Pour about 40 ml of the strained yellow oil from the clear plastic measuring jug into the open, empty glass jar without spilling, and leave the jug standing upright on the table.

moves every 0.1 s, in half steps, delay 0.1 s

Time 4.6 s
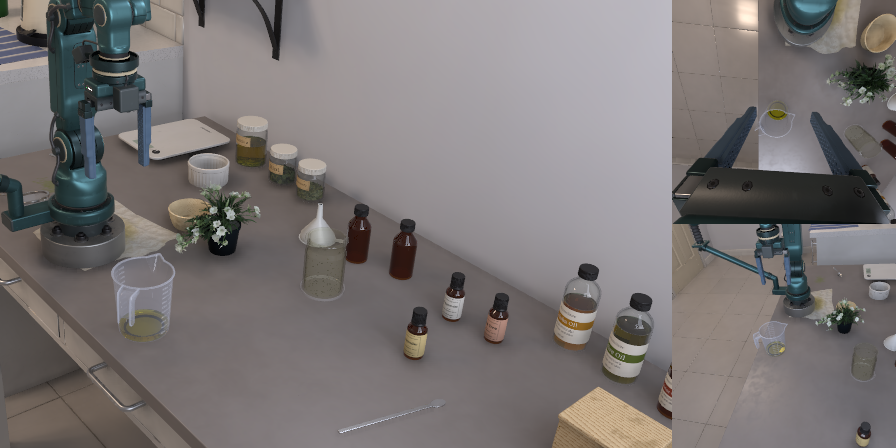C529 R427646545500600500573500568080

hold
R502502496500494500500
R504504489498482501500
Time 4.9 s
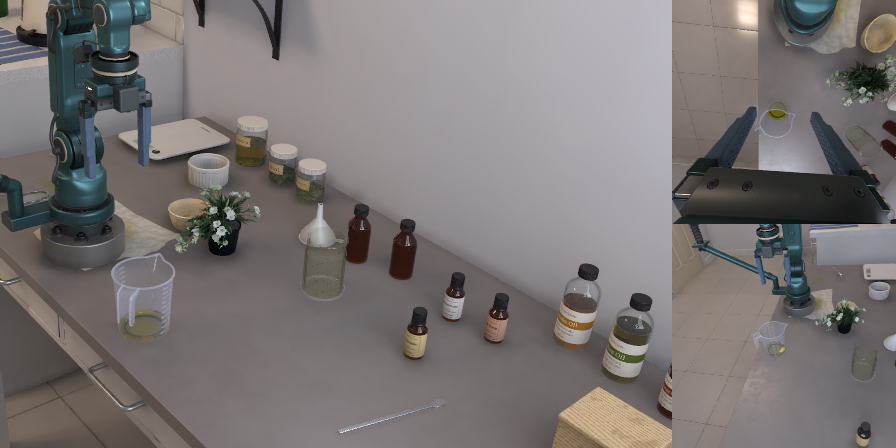C529 R427646545500600500573500568080

R507510481496468501500
R511512473494454502500
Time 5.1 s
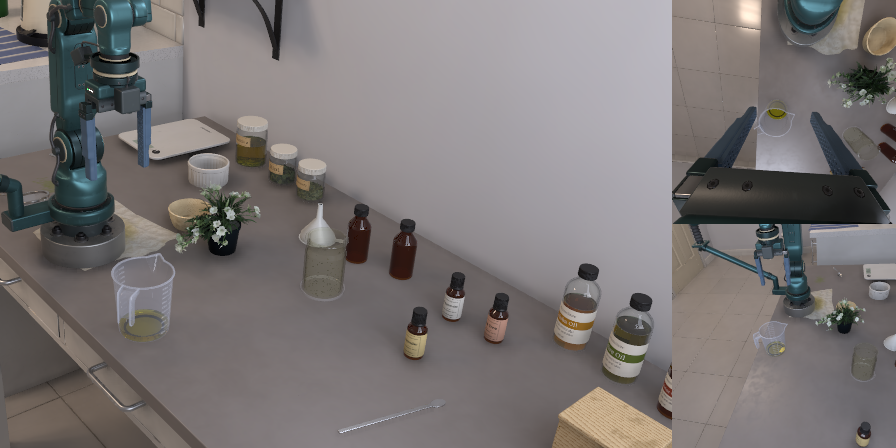C529 R428647543500600499567501575080

R513516466493442504500
R514518457493432504500
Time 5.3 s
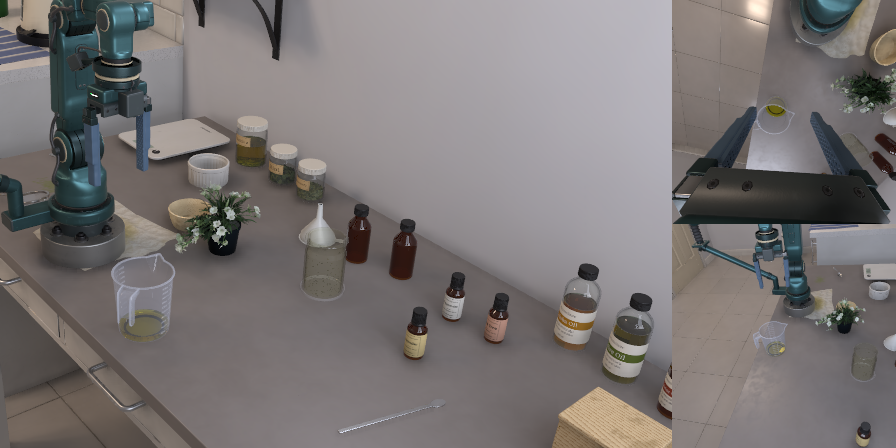C529 R428648541499600498558502582080

R514522454491426505500
R514524454492422506500
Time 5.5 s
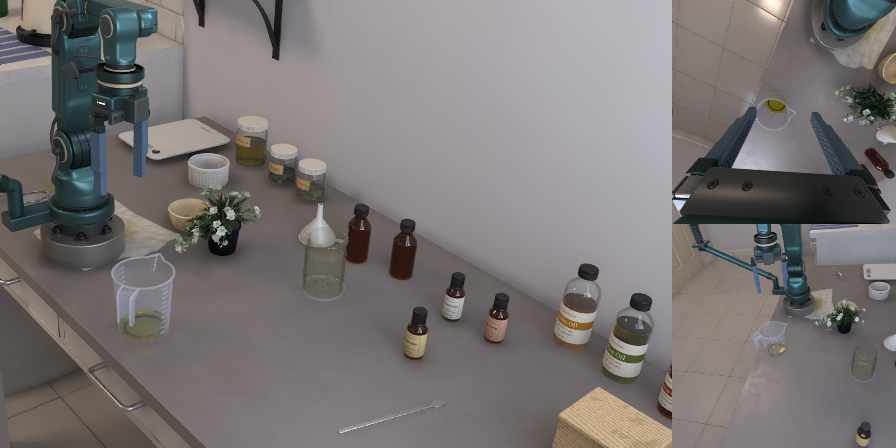C529 R430649538499600496539505592080

R516524456492422509500
R516524456492422509500
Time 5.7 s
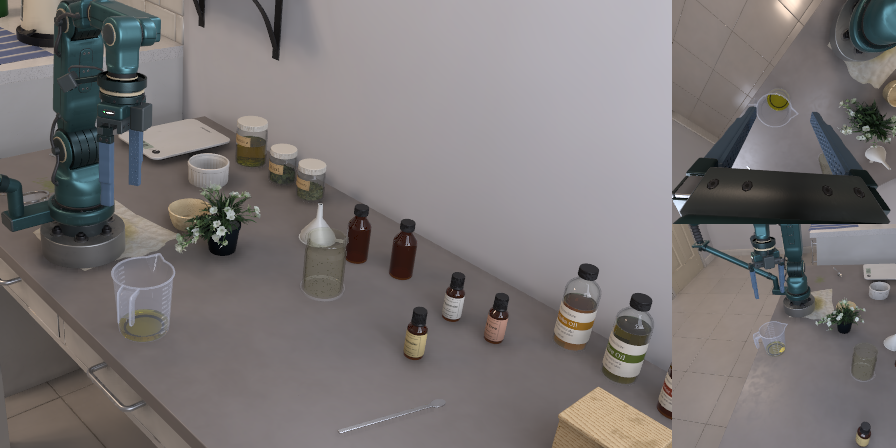C529 R431651534498600493517507598080

R514524454492422509500
R513526456493422511500
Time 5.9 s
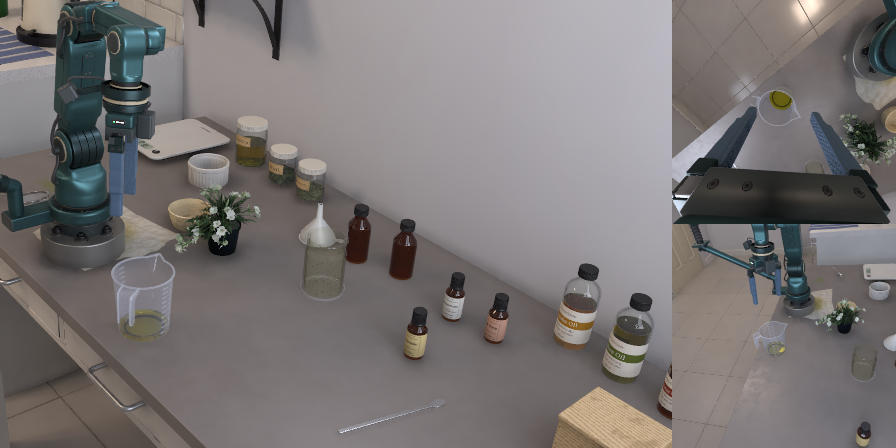C529 R432654530497599490493510599080

R513528456495422512500
R511530457493422514500
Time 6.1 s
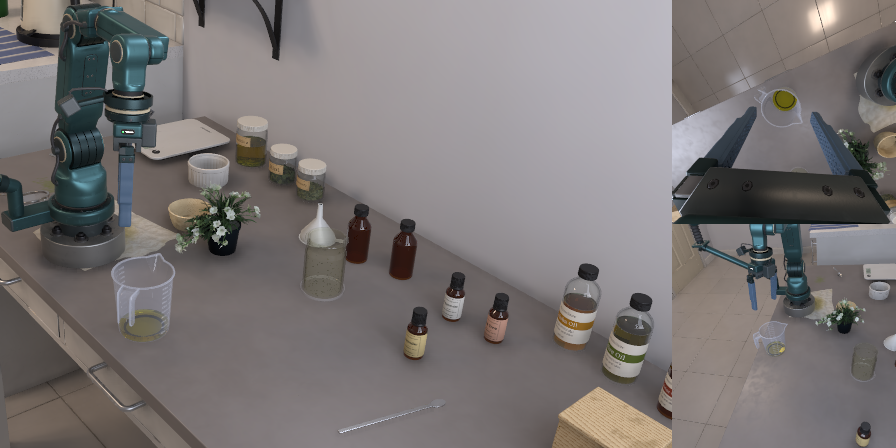C529 R434656526497599488470511595080

R511532457493422514500
R512534459493424514500
